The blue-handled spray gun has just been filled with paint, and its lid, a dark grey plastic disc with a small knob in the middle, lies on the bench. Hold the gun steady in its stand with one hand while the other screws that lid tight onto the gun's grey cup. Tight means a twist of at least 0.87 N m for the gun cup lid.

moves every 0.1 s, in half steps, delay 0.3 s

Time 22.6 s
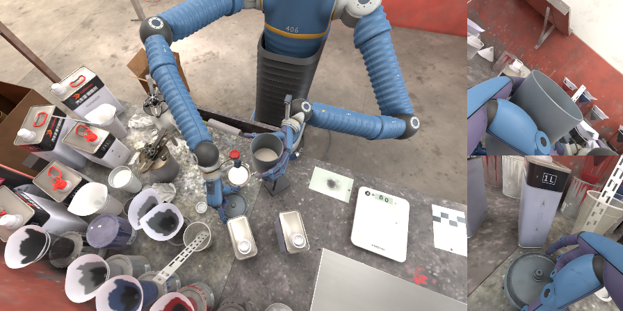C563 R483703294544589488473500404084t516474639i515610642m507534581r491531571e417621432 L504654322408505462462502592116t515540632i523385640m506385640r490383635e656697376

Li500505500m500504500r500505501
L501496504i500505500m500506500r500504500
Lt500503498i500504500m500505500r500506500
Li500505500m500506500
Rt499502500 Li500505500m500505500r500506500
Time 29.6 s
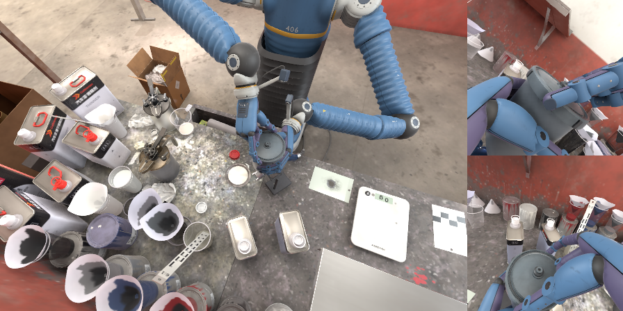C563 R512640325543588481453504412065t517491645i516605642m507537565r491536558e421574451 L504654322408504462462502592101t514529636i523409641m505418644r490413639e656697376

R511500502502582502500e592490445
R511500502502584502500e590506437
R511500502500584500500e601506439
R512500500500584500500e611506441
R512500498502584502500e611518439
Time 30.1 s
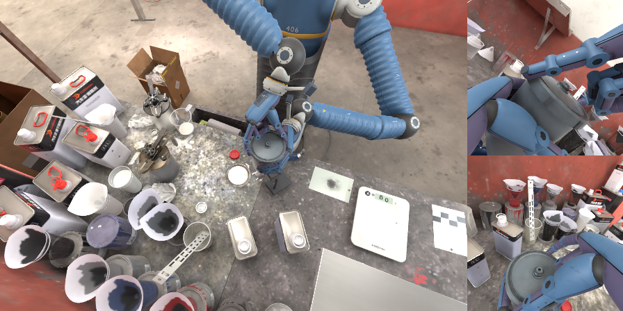C563 R514640324516589456404504474065t517491644i515605642m507537565r491536558e448560442 L504654322408504462462502592100t515529636i523409641m505418644r490413639e656698376

R509500496502582502500e602532437
R507500495500582502500t500540503e570572424 L496496501
R505500495500584500500e539612412
R501502494502580500500e554594427
R501502496502568500500e586536460
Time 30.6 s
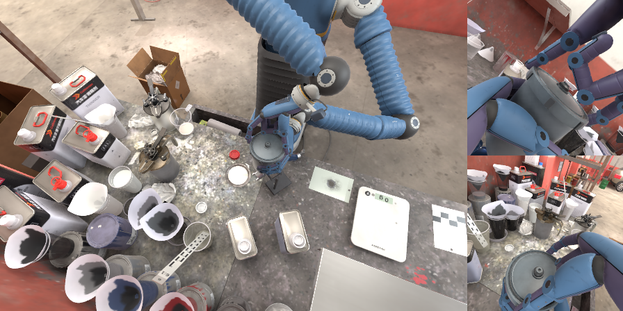C563 R515640323481588457411504546065t516491644i514605642m507537565r491536558e472565428 L505653322408503462462502592100t515529636i523409641m505418644r490413639e656697376

R506500499500552502500e592504483
R504498501500528502500t499541503i503445495
R501500504500510500500
Re513510492
hold
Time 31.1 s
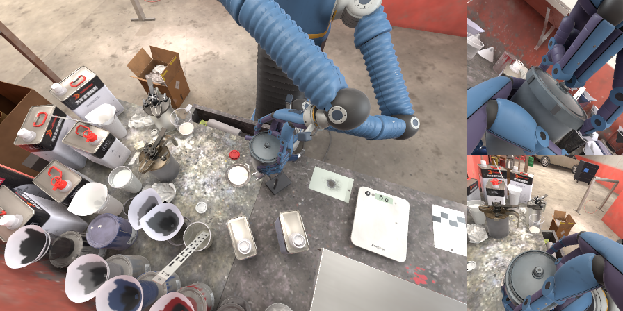C563 R515640322462589473446503584065t516491644i515605642m507537565r491536558e486574419 L505654322408503462462502592100t515529636i523409641m505418644r490413639e656697376

hold
Rt499529504i500461500
R500498502t500508502i500489502
R499496504t501500500i500501500
Rt500500499
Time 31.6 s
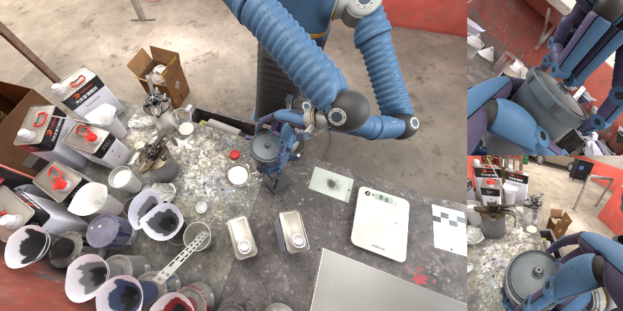C563 R514640322463589473447504585066t516490644i517605642m507537565r491536558e487574420 L504654322408503461461502592100t515529636i523409641m506418644r490413639e656697376

R499494504t500499498i500501500
R499492504500498500500t499498498
R497494505503482495500t500497499i500503500e481512495
R495496505508464490500t500491499i499506500m500499505r500498504e448524493
R489496506514442487500t499487497i498505500m500497509r500496508e413538493
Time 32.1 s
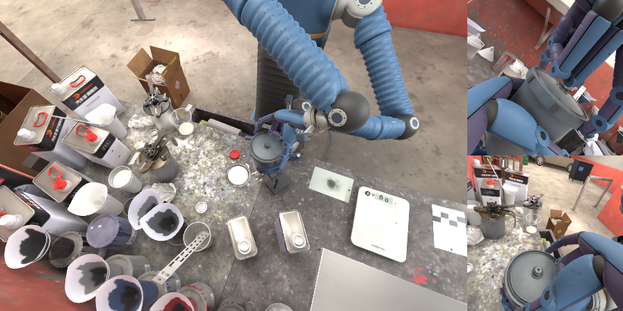C563 R514640322463589473447503585069t516488643i517607642m507537565r491536558e487574420 L504654322408504461461502592100t515529636i523409641m506418644r490413639e655697376

R487496506520426486500t499489497i498501500m500497509r500496508e421514510
R487496504524418487500m500500508r500499507e452474529
R492492503526416489500m500501506r500499505e465468531
R494492501527416493500e459488520
R492498499530416497500e457506510
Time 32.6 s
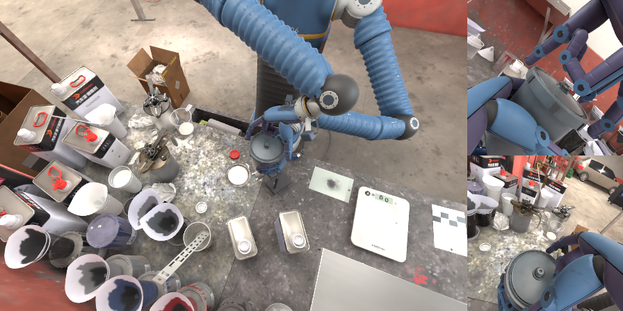C563 R513640322488596474410501544084t515474639i515612642m507534576r491532567e469573424 L504654322408504461461502592100t515529636i523409641m505418644r490413639e655697376

R492498499529416503500m500500501r500500501
R494498499527422505500
R498496500517450503500 L498496502
hold
R501496504
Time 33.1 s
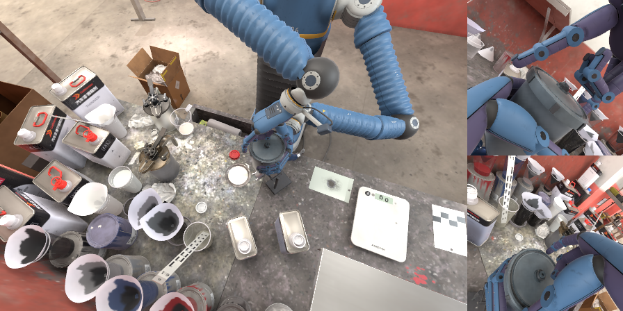C563 R513640323500600498405500470085t515473639i515611642m507535580r491531570e458571429 L504654322408504461462502592100t515529636i523409641m505418644r490413639e656697376

hold
Rt500504501i500498500
Rt500507502i500494500
Rt500508502
Rt500508502i500495500
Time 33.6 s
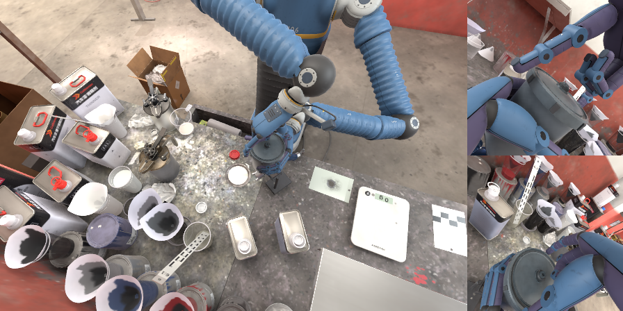C563 R513640323500600500407500462085t515473639i515611642m507535580r491531570e457571429 L504654322408504461461502592100t515529636i523409641m505418644r490413639e656697376

Rt500509501i500495500
Rt500508503i500494500
Rt500508503i500498501
Rt500523506i500481501m500500498r500500498
Rt500539506i501463499m500500496r500500496
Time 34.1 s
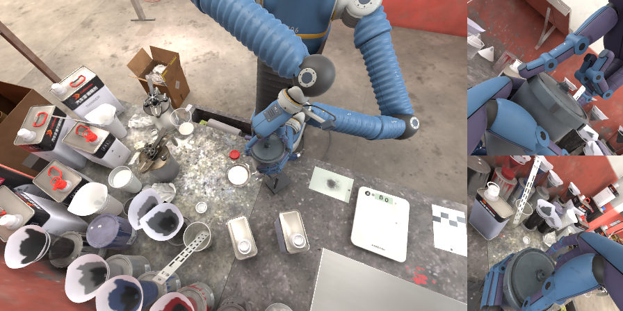C563 R513640323500600500407500463072t515483640i515604642m507535580r491531570e457571429 L504654322408504461461502592100t515529636i523409641m505418644r490413639e656697376

Rt501551503i502449494m500500496
R499498504500502500500m500500496r500501496
R498498502500512502500m500500496r500501496
R496498503500524502500m500500496
R498500502500530500500t504549503m500500496r500501497
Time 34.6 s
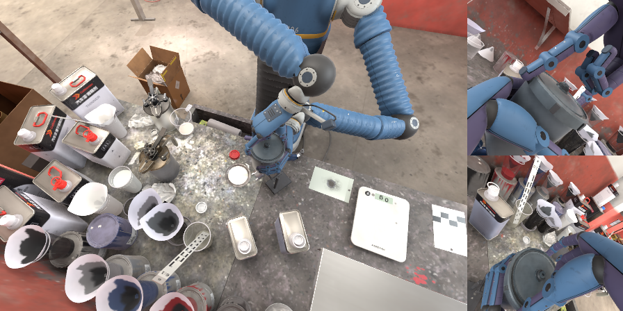C563 R513640323501600500407501463066t514487643i515602642m507535576r491531567e457571429 L504654322408504461461502592100t515529636i523409641m506418644r490413639e655697376

R496500503498530500500m500500496r500501497 Lm500527490
R496498503498530502500
R497498505500532502500t505549503m500501497r500501497
R496500503500532502500
R496500503500530502500t507549504m500501498r500502498
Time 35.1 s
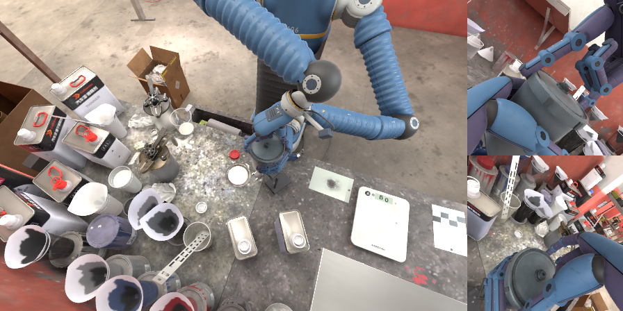C563 R513640323501600500401501487066t512488643i516603642m507535569r491533561e463572426 L504654322408504462462502592100t515529636i523409641m506418644r490413639e655697376

R497498505500520500500
R497498505t510549504i499449494m500501499
hold
R497500505500504502500t511548504m500501499
R496500503500506502500
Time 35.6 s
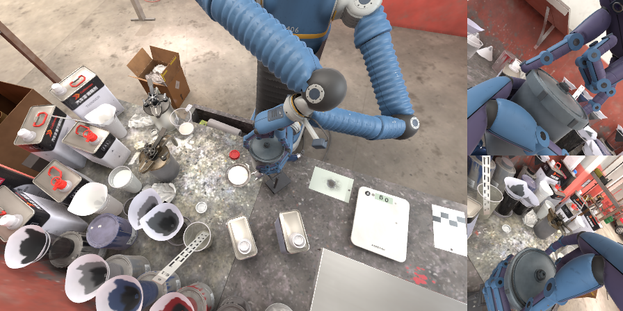C563 R513640323501600500400501505066t510488643i518602642m507536567r491535558e466574424 L504654322407503462463502593100t515529636i523410641m506419644r490413639e656697376

R496500503500516502500t511548504
R496500503500526502500
R496500503500532502500t511548504
R498500502500534502500e524530477
R497500505500534502500t513548504e517540472
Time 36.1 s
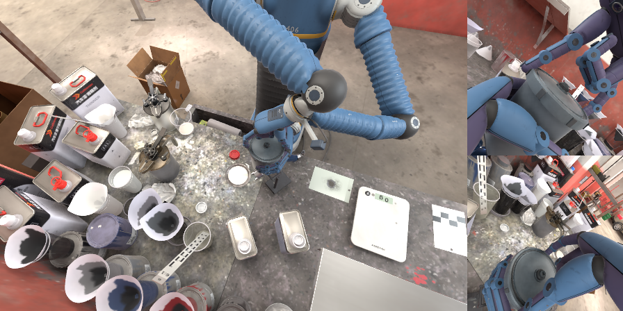C563 R513640323501600500401501513067t512488643i518602642m507537566r491535558e468575423 L504654322407503463463502593100t515529637i523410641m506419644r490413639e656697376

R497500505500534502500e522530478
R496500503500524502500
R496500503t516548504i496449493
hold
Rt518548504i496448493
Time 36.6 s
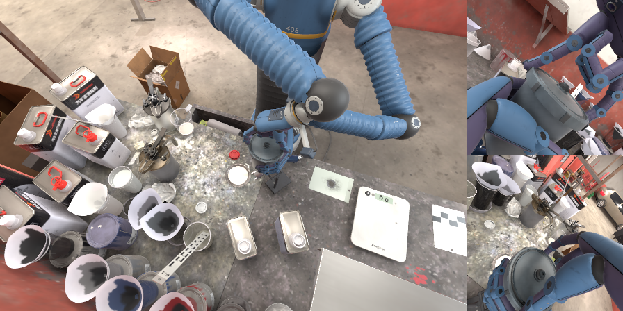C563 R513640323501600500406501533067t511488643i520602643m507537566r491535558e470579420 L504654322407503465465502593099t515529637i523410641m506419645r490414639e657697376

Rt513536505i497458497 Lt500478509i499520500m499518495r500508499
Rt504512503i498487501 Lt500493504i500507501m500507498r500503500
R497498505t498500500i501500500 Lt500501499i500500501m500499500r500499500
R498496502t499501499i500501500 Lt500503498i500499500
R498494502502508500500t501501498i500502500 Lt500502498i500499500m500498500r500498500
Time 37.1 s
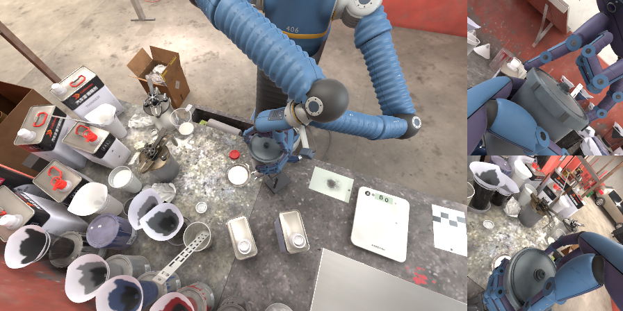C563 R513640323500600500406501533067t513487643i520602643m507537566r491535558e470578420 L504653322406503465465502594097t515527638i523410641m505420645r490414639e657697376

R499492504t502501498 Lt500499500i500501500m500499500r500499500
R499488504t501498499i500503500e515502495 Lt500500498i500499500m500498499r500497500
R499472504t502492500i498506500m500499504r500498503e522488500 Lt500505495i500493500m500493498r500491499
R499452506t503486498i497506500m500497509r500497507e526476508 Lt501511490i500486500m500486496r500486498
R498432521i496504499m500497509r500496508e522460518 Lt501514488i500479498m500480496r500479497
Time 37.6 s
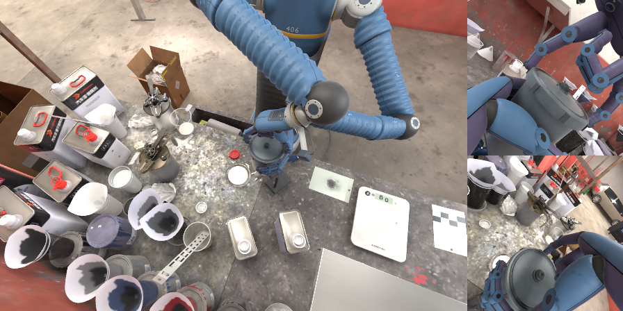C563 R513640323500600501407500537070t512486641i520604643m507537566r491535558e471579420 L504654322408504462462502592108t515534634i523406641m506416645r490411640e656697376

R496422533t502495498m500499509r500499507e518448529 Lt501513488i500473492m500481498r500480496
R494422544t501500500i498501500m500500506r500499505e511444537 Lt500509493i500479489m500482498r500482493
R496430547e507450537 L501496504t499504497i500487489m500483494r500481487
R496444543r500500502e503462530 L514492510i500492491m500484491r500487490
R498456535500500500500m500500501e504474522 L531486515i500494494m500487490r500487490
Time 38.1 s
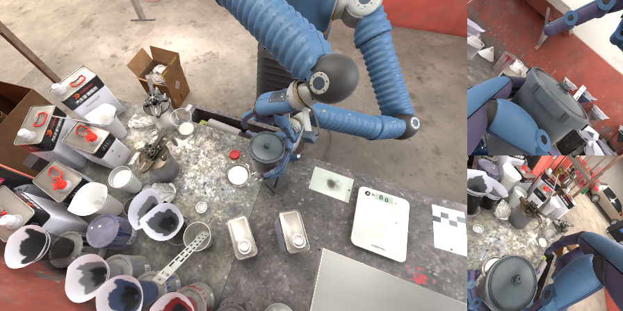C563 R513623328500600500407500537085t515472638i516611642m507534578r491532568e475564428 L504653322408504462462502592116t516548623i523374635m506390641r490383635e656697376

R498474521r500500501e505490507 L551480523m500487490
L567476531i500499499m500490493e569480520
R498496502 L574470535e580472524
L575468535m500498498e580470528
L571472534e579472530
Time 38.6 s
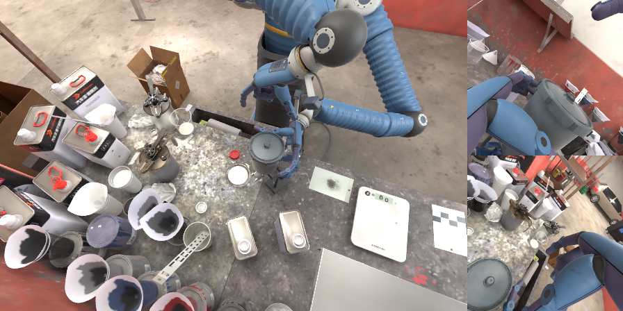C563 R512614335500600500407500537085t515473639i515611642m507534580r491531570e474556435 L513651325408505461461502592116t515550622i523365625m506369628r489365621e662695377

R497498505 L565476531e573474532
L554480527e562476529
L543482523e551478525
L525486514
hold
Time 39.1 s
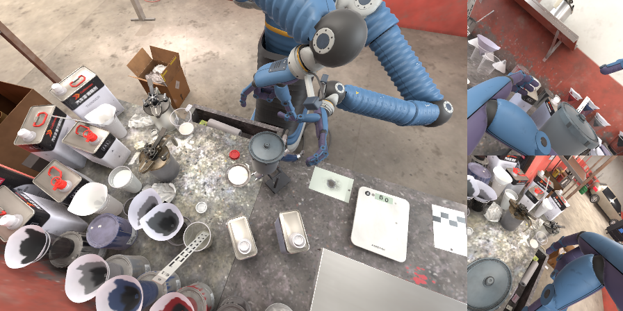C563 R512614335500600500407500537085t515473639i515611642m507534580r491531570e474556435 L533644334408505461461502592116t515550622i523365625m506365625r489364621e685686386

hold
hold
hold
hold
hold
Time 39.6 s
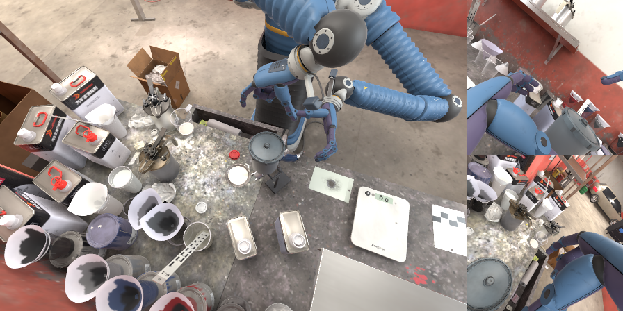C563 R512614335500600500407500537085t515473639i515611642m507534580r491531570e474556435 L536643335408505461462502592116t515550622i523365625m506365625r489364621e689684387

hold
hold
hold
hold
hold
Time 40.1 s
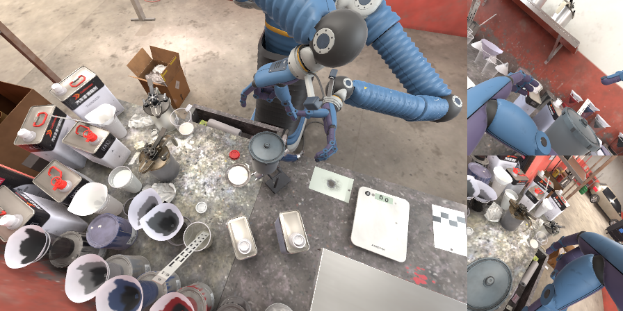C563 R512614335500600500407500537085t515473639i515611642m507534580r491531570e474556435 L536643335408505461462502592116t515550622i523365625m506365625r489364621e689684387

hold
hold
hold
hold
hold
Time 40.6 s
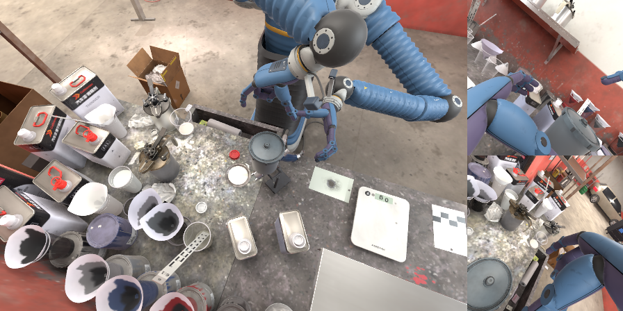C563 R512614335500600500407500537085t515473639i515611642m507534580r491531570e474556435 L536643335408505461462502592116t515550622i523365625m506365625r489364621e689684387

done
